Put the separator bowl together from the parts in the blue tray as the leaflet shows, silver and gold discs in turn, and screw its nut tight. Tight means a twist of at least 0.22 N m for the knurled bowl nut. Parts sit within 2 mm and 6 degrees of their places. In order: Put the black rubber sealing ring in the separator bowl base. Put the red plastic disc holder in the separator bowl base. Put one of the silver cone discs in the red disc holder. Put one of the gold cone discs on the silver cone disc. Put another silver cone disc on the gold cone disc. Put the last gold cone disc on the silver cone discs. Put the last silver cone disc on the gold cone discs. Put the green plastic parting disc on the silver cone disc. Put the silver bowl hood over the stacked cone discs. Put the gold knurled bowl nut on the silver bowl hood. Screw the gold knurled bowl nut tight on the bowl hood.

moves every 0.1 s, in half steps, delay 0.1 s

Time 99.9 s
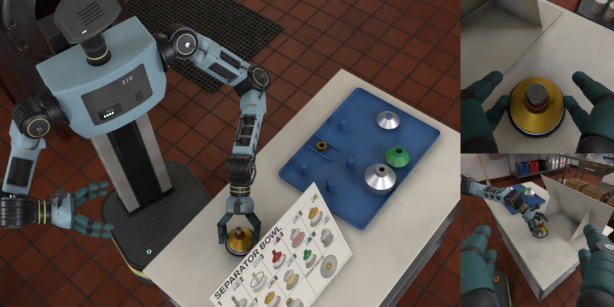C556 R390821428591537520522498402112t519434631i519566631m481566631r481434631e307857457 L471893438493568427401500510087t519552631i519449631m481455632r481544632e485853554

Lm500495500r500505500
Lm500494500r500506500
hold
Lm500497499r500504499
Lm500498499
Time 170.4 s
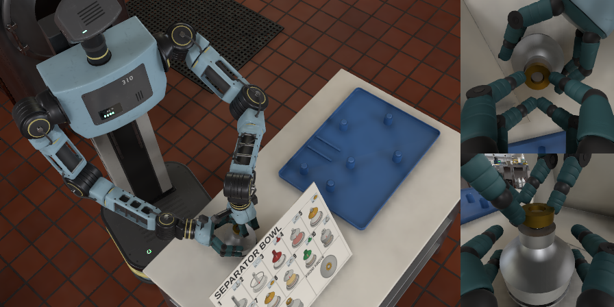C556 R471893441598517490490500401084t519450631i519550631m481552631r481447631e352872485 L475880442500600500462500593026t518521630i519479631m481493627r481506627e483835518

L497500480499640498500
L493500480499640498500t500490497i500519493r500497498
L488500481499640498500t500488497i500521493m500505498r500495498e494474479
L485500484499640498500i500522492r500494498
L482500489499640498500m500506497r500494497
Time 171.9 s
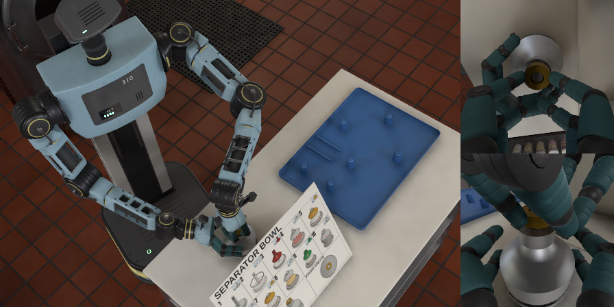C556 R471893441598517490490500401084t519450631i519550631m481552631r481447631e352872485 L467880438500600500551500414026t519521630i519479631m481493627r481507627e483825513

Lt500490497i500520492m500504498r500496498
L498500504500520500500t500489497
Lt500490497i500519493
L498500501m500503499r500497499
hold
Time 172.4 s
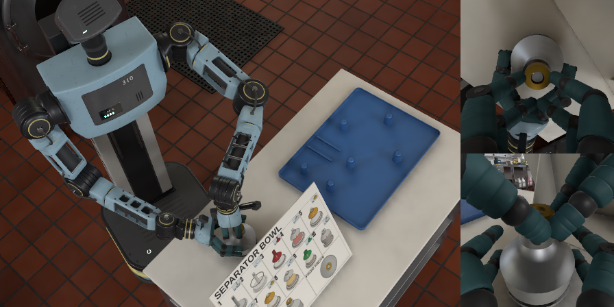C556 R471893441598517490490500401084t519450631i519550631m481552631r481447631e352873485 L466880440500600500511500401026t519521630i519479631m481493627r481506627e485824514

Lt500495499i500509498m500501500r500499500
Lt499500500i500499500m500500499r500500499
Lt500502500i500498500m500498500r500502500
Lt500504500i500496500m500496500r500504500
Lt500510500i500491499m500485502r500515502
Lm500483503r500518503
Lt500504500i500495500m500484503r500517503
Lm500489502r500511502
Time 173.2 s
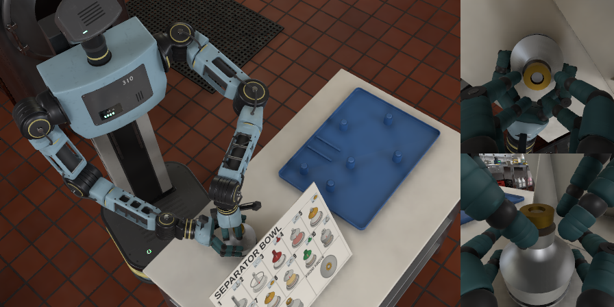C556 R471893441598517490490500401084t519450631i519550631m481552631r481447631e352873485 L466880440500600500511500401043t519530631i519471631m481482628r481518628e485824514

L498496501
Li500501500m500496501r500504501
hold
hold
L499498498500476500500
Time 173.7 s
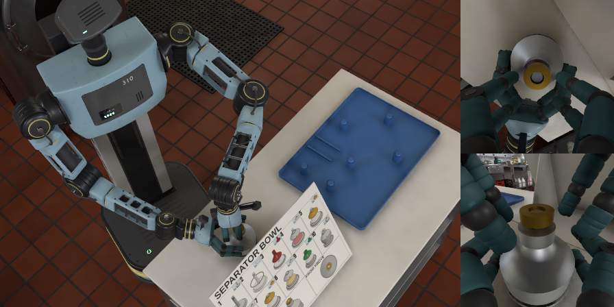C556 R471893441598517490490500401084t519450631i519550631m481552631r481447631e352873485 L466880440500600500511500401045t519530631i519470631m481471631r481529631e485824514

L501498492500434500500
L505498486500396500500
L508500484500372500500
L511500484500364500500
L515500486500362500500e487504490
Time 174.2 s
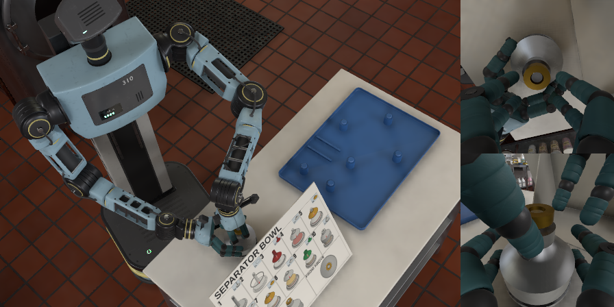C556 R471893441598517490490500401084t519450631i519550631m481552631r481447631e352873485 L467880438500600500556500417044t519530631i519470631m481470631r481530631e483825513

L517498492500362500500e492502493
L519498496499360498500
L520498500499360498500
L521498504500360500500
L519498508500362500500
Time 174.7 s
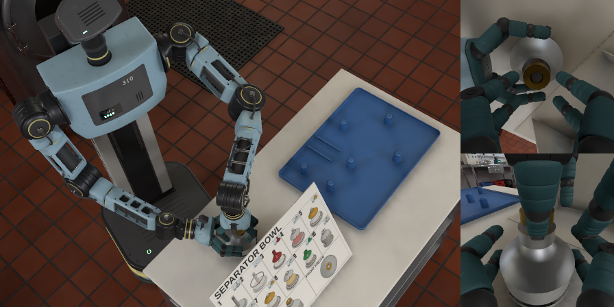C556 R471893441598517490490500401084t519450631i519550631m481552631r481447631e352873485 L471880436500600500600500502044t519530631i519470631m481470631r481530631e481827512

L517498512500362500500
L515498516500362500500
L512500519500360500500e506514515
L508500521500360500500e508514517
L505500524500360500500
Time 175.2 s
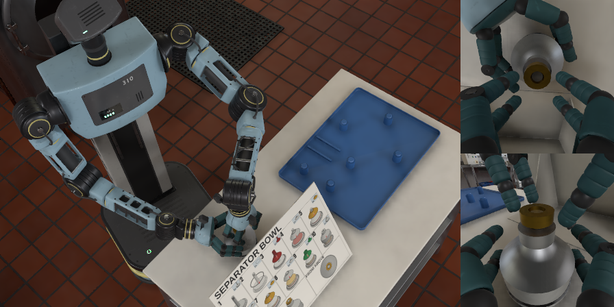C556 R471893441598517490490500401084t519450631i519550631m481552631r481447631e352873485 L475880438500600500553500585044t519530631i519470631m481470631r481530631e482830514

L500498523500360500500
L495498524500362500500
L490498523500362500500
L487500520500360500500
L483500518500360500500
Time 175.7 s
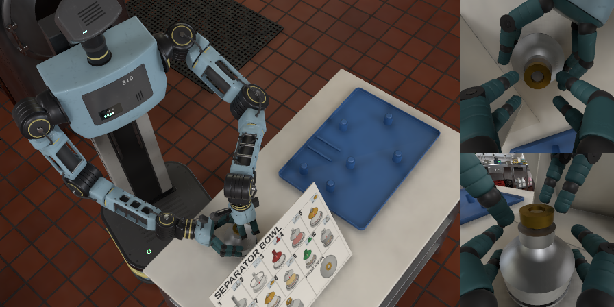C556 R471893441598517490490500401084t519450631i519550631m481552631r481447631e352872485 L475880442500600500458500591044t519530631i519470631m481470631r481530631e483835518

L481500514500360500500e488524504
L478498511500360500500e486522501
L478498507500360500500
L474498502500362500500
L474500499501362502500
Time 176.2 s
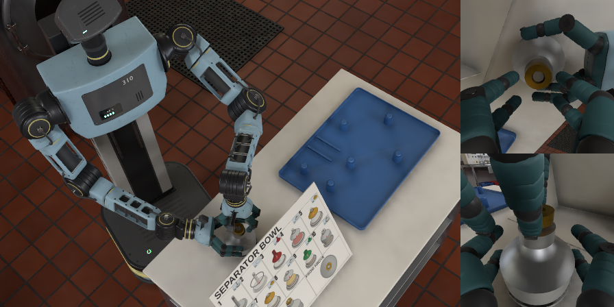C556 R471893441598517490490500401084t519450631i519550631m481552631r481447631e352872485 L472880445500600499401500513044t519530631i519470631m481470631r481530631e481840520

L476500495501360502500
L480500490500360500500
L483500490502384499500e471512482
L488500494502428499500
hold
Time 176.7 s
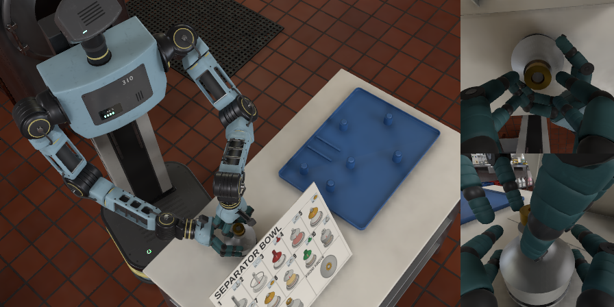C556 R471893441598517490490500401084t519450631i519550631m481552631r481447631e352872485 L468880444499600500433500425044t519530631i519470631m481470631r481530631e474846517

hold
L498498501
hold
Lt500495500i500506500m500506500r500494500
Lt500497500i500504500m500504500r500496500
Lt500488497i500519495m500519495r500481495
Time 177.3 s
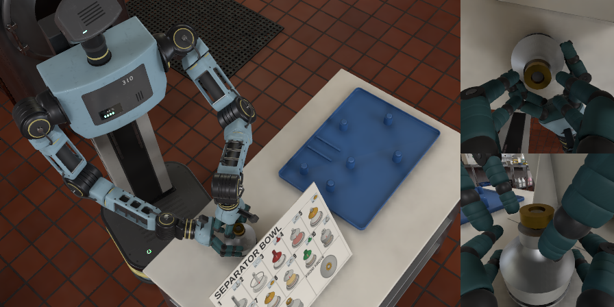C556 R471893441598517490490500401084t519450631i519550631m481552631r481447631e352872485 L467880443500600500445500417042t519530631i519471631m481471631r481529631e473846517

Lt500496500i500505500m500505500r500495500
Lt500497501i500503501m500504501r500496501
Lt500495500i500510498m500506499r500494499
Lt500483494i500527488m500524489r500476489
Lt500473487i500540476m500537477r500463477
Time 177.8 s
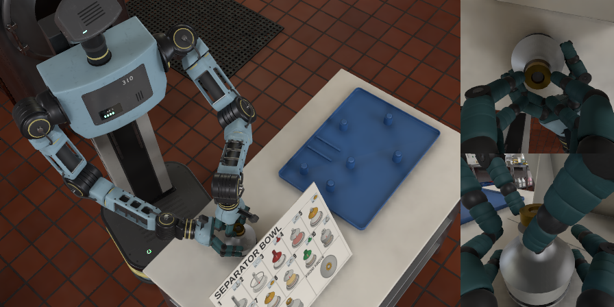C556 R471893441598517490490500401084t519450631i519550631m481552631r481447631e352872485 L467880443500600500445500417028t519523631i519478631m481482630r481519630e473845517

Lt500475488i500538478m500528482r500472482
L497498500t500475490i500537480m500520488r500480488
Lt500478491i500535482m500518490r500482490
Lt500479492i500533484m500516492r500484492
L498498501499506498500t500481493i500532485m500514493r500486493
L504500505499544498500t500482493i500530486m500513493r500487493
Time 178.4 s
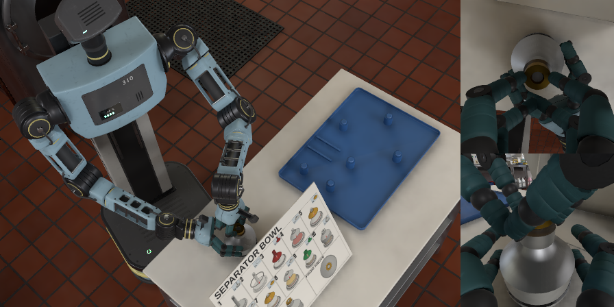C556 R471893441598517490490500401084t519450631i519550631m481552631r481447631e352872485 L467880443500600500444500417025t519521630i519480631m481495626r481505626e473845516

L508500511498586501500t500484494i500528488m500511494r500489494
L514500512498618501500t500485495i500526489m500509495r500491495
L518500511500634500500t500486496i500525490m500508496r500492496
L520500507500640500500i500524490
L521500504500642500500i500524491m500507497r500493497
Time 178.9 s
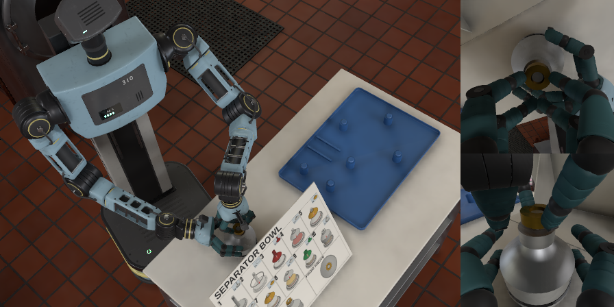C556 R471893441598517490490500401084t519450631i519550631m481552631r481447631e352872485 L470880445500600500405500469025t519521630i519480631m481494626r481506626e477844519

L522500499500642500500t500486496i500523491e527466502
L521500494500640500500t500487496i500522492m500506497r500494497e523466498
L518500491500640500500t500488497i500521493m500505498r500495498e518466494
L516500488500640500500i500519493m500504498r500496498
L514500485500640500500t500489497m500503499r500497499
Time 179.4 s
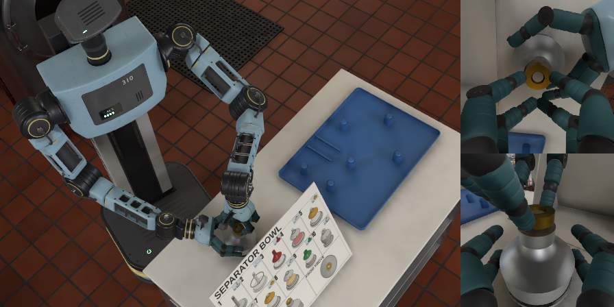C556 R471893441598517490490500401084t519450631i519550631m481552631r481447631e352872485 L474880444500600500423500564026t519522631i519480631m481494627r481506627e482837519

L510502483500640500500i500517494m500502499r500498499
L504500479500640500500t500490498i500516495m500501500r500499500
L500500480500640500500t500491498i500515495r500499500
L496500481499640498500m500499500r500501500
L491500482499640498500t499492498i500513496m500499500r500501500
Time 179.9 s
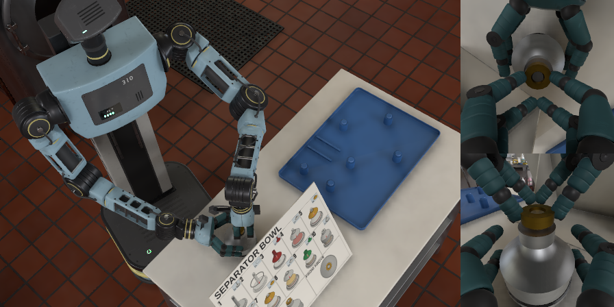C556 R471893441598517490490500401084t519450631i519550631m481552631r481447631e352872485 L476880440499600500512500599026t519522631i519479631m481493627r481507627e483832516

L487502482499640498500t499494498i500512497m500498501r500502501
L484500485499640498500i500511497m500497501r500503501e493478480
L482502489499640498500m500498501r500502501
L480500493499640498500t500493498i500513496m500500499r500500499
L478502497499640498500t500491497i500517494m500504498r500496498
